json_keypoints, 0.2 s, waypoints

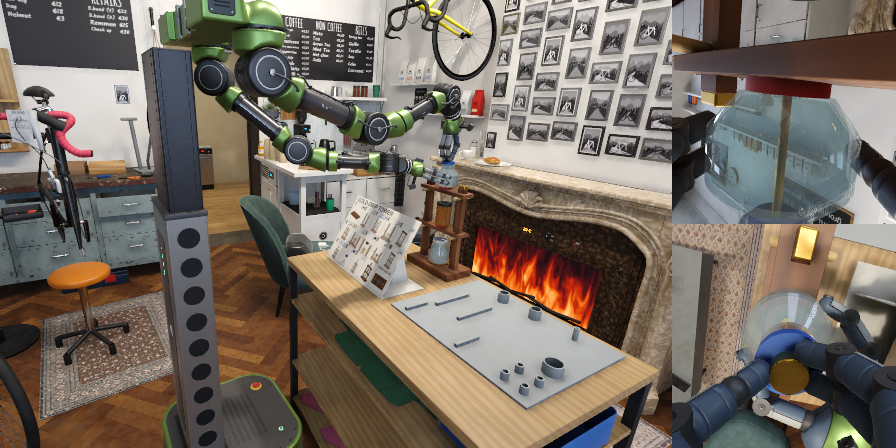R 834 -216 462, 1 -1 -100, -97 -24 -1, 16, tips 0 -16 144, 12 15 146, -12 19 146. L 831 -213 383, 65 -73 -21, 75 67 0, 80, tips 0 48 145, 12 -49 146, -12 -48 146. Base. Camera -317 -1230 657, 51 80 -31, 85 -53 2
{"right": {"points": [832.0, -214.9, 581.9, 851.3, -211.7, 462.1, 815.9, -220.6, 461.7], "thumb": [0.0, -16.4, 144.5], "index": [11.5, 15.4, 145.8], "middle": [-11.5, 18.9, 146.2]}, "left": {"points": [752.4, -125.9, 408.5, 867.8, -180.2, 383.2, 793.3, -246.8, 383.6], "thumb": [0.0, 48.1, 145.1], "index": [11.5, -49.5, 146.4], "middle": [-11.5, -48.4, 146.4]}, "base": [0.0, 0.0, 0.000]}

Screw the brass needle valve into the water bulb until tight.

{"right": {"points": [831.7, -214.2, 582.8, 852.1, -210.9, 463.1, 814.8, -220.2, 462.6], "thumb": [0.0, -18.1, 144.6], "index": [11.5, 17.2, 146.0], "middle": [-11.5, 20.7, 146.3]}, "left": {"points": [752.0, -126.2, 408.7, 861.9, -185.3, 383.5, 798.4, -242.1, 383.6], "thumb": [0.0, 26.6, 143.1], "index": [11.5, -29.7, 145.3], "middle": [-11.5, -29.7, 145.4]}}
